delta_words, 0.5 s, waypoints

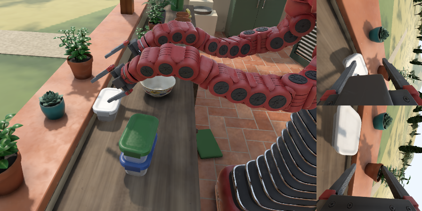R -174 457 890, -84 54 -7, -54 -84 -2, 80. L -185 459 690, -72 63 28, -59 -78 21, 80. Camera 632, 2 60 80, 100 -3 0

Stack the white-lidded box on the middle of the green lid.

R left 4 down 80 away 1 tipaway 1 L right 1 down 73 near 1 ccw 1
